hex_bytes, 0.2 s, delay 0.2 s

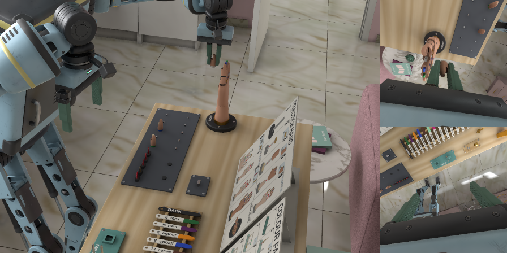R -212 671 1036, 0 100 0, -39 0 -92, 110. L 105 857 1656, -1 100 0, -98 -1 21, 16. Base. Camera 1100, 2 56 83, 100 -3 0

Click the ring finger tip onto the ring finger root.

80080080080080080000080978381F800800800FF1800800800
